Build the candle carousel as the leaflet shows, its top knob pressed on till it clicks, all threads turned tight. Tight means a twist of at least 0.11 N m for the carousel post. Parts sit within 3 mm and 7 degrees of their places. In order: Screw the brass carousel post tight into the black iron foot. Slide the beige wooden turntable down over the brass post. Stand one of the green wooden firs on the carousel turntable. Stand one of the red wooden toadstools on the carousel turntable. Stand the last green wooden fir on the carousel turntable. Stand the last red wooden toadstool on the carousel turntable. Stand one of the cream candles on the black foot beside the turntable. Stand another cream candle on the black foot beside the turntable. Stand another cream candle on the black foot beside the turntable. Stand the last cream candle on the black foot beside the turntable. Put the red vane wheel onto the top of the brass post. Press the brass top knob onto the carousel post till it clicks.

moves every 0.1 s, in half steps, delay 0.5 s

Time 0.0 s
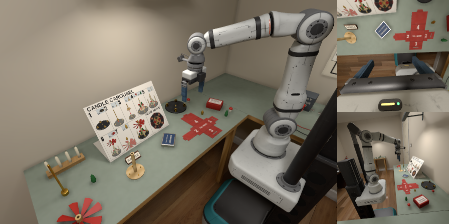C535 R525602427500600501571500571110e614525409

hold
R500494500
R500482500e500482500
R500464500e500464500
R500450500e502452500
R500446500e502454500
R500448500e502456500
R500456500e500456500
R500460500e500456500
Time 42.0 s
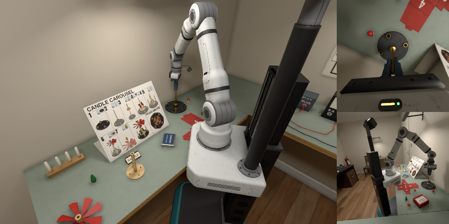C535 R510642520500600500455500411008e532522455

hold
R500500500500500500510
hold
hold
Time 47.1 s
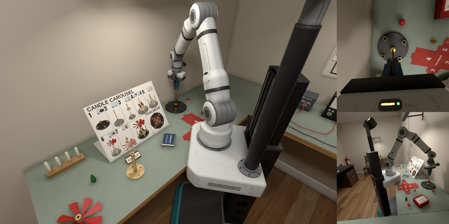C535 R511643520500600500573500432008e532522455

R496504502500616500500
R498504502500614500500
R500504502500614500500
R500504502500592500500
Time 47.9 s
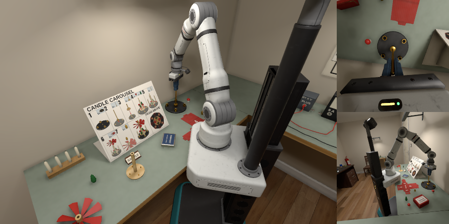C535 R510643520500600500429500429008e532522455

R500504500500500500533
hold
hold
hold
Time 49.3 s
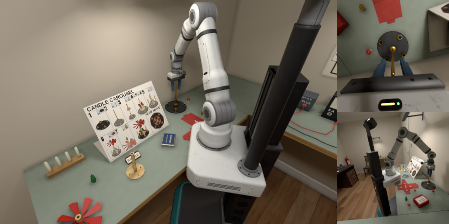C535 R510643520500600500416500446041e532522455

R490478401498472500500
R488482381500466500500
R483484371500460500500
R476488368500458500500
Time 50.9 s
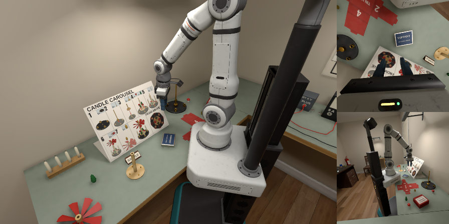C535 R488633443501600501485501401041e542507409

R435520378498460500500
R435522378498458500500
R438520384498460500500
R445518393496464500500
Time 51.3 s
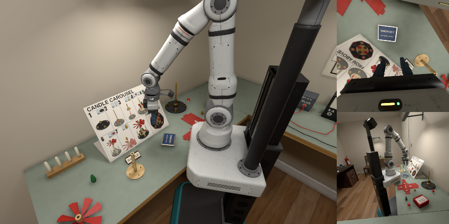C535 R475637420501600501514501401041e534508407

R455514414496472500500
R468512439498480500500
R480506466498488502500
R490502485
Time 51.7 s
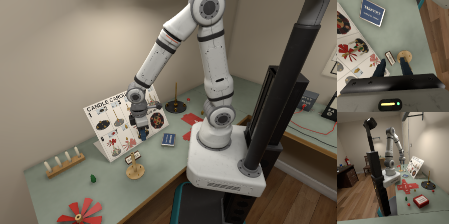C535 R463641396500600501542501409041e521511401

hold
hold
hold
R500514500
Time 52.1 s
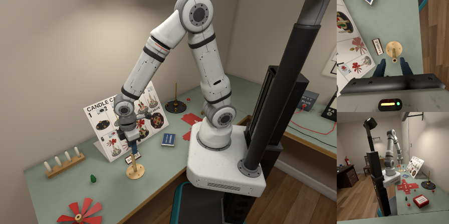C535 R456643382500600501555500417041e514514396

R500528500502500500500
R500544498
R500548498
R502542500
R500530500
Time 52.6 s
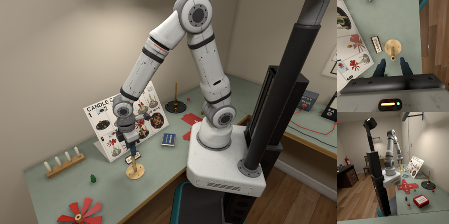C535 R456643382500600500556500417041e513514395

R500516500
R500506500
hold
hold
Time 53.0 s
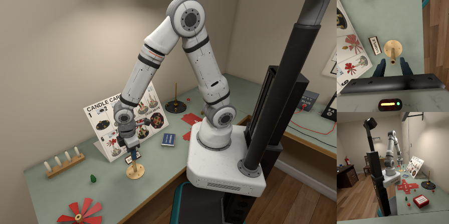C535 R456652382500600501556501417041e506518393

R500500500500500500460
hold
hold
hold
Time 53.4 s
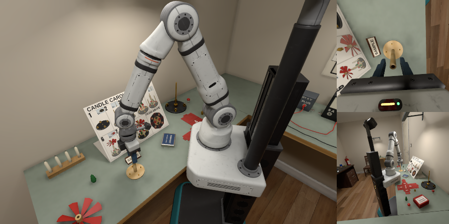C535 R456655382500600501556501417041e504519393

hold
hold
hold
hold
R500490500
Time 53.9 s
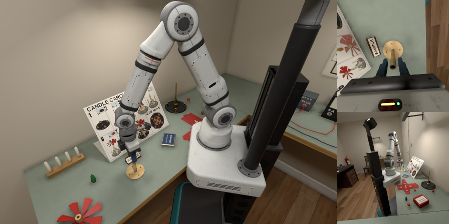C535 R456655382500600501556501417020e504519393

R500474500
R505458512
R515452529500502500500
R526448554500506500500
R538442577500508500500
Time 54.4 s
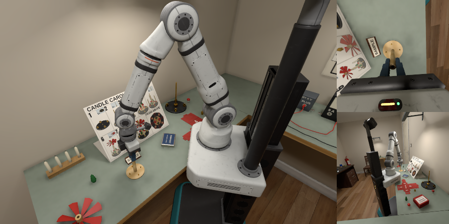C535 R456655382500600501556501417015e505518393

R546436596500508500500
R551436603500508500500
R549438610500510498500
R550444612502510498500
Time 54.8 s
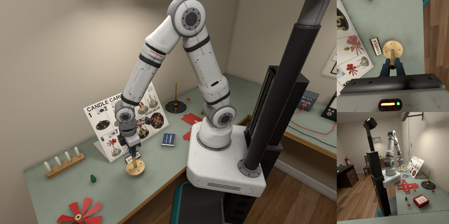C535 R458647386500600501555501416015e514514397

R548448616502510500500
R550452617502508500500
R548454620502508500500
R549456622502508498500
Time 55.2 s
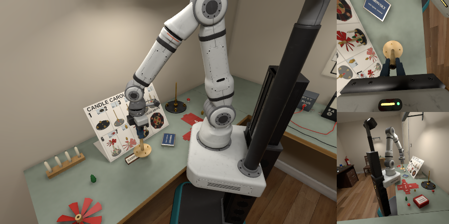C535 R467635404499600500550500413015e533508405

R547458622502508498500
R547460622502508500500
R547462622502510500500
R549462624502510498500
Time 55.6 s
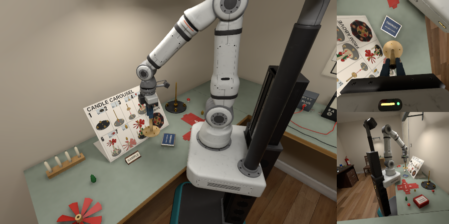C535 R477624427499600499544500410015e546507405

R547462624502508498500
R547460624502508498500
R547460624502508500500
R549462624502508500500
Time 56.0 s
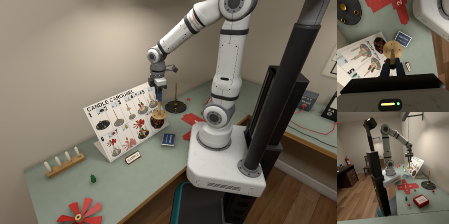C535 R487616451499600499539500408015e549507405

R546464618502508498500
R541466608502508498500
R533474589500506500500
R522482562500504500500
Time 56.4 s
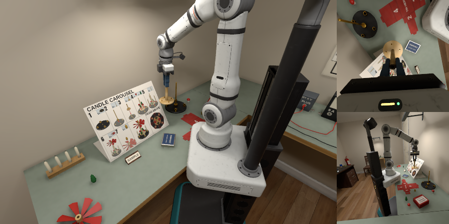C535 R497608476500600500532500405015e545507411

R514490537
hold
hold
hold
